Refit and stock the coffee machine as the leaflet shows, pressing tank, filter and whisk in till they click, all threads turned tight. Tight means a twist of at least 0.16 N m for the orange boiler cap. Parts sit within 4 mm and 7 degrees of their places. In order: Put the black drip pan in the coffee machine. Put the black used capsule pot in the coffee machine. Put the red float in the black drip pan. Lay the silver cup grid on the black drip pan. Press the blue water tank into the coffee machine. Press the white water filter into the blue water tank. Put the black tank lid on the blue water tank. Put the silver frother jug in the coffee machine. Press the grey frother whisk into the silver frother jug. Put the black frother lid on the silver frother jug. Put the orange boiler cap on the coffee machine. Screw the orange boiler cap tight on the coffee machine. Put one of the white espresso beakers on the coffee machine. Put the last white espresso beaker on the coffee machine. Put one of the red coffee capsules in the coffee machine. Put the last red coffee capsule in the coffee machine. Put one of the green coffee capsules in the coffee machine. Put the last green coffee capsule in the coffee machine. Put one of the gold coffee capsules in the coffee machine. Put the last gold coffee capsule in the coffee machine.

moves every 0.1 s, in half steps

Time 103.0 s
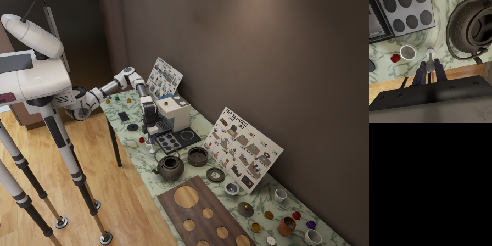C539 R462711466501600501554500416021e421649546

hold
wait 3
R500482502
R499462504
R489442517498496500500
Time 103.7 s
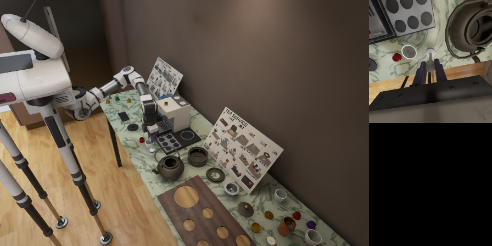C539 R462707466501600501554500416021e420647546

R479430533498492500500
R463426557500486500500e437474540
R453430576500478500500
R443442588500470502500
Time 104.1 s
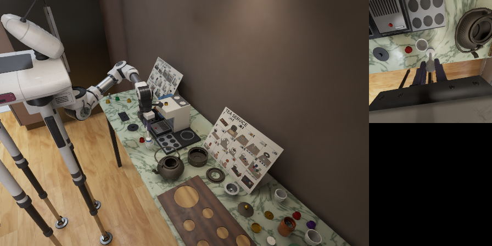C539 R454692477502600500562499422021e407641554

R441450595500462502500
R439458597500454502500e381490546
R439462599500448502500e376496541
R447464604500444502500e378498530
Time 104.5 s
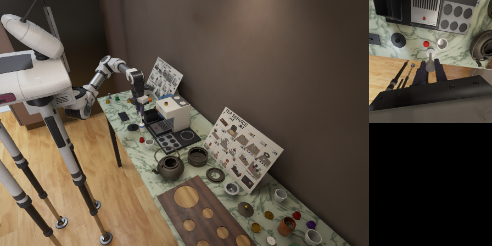C539 R442682498501600500584499445021e382639564

R458462609500442502500
R477460611500440500500
R495458611500440500500
R518458611500440502500
